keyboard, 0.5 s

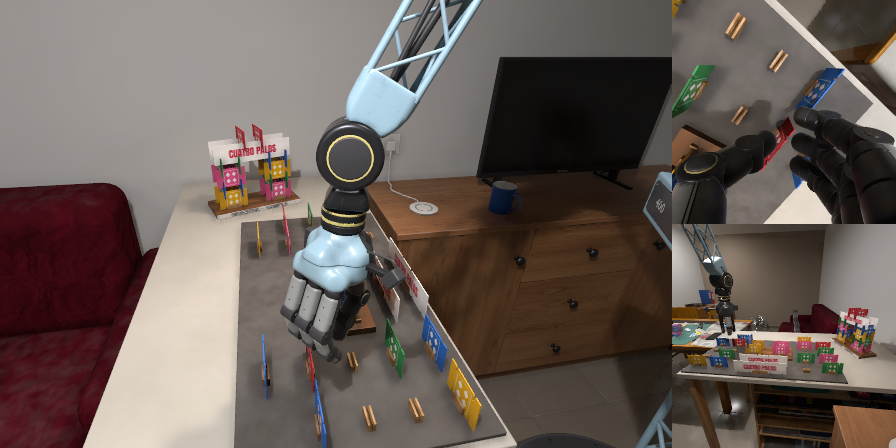R -2 422 440, -8 99 -10, -69 -13 -71, 15, tips 0 -20 176, 30 18 178, 0 18 178, -30 18 178. Base. Camera 552, 1 47 88, 100 -2 0

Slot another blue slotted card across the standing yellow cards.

> a9 f29 s61 e29
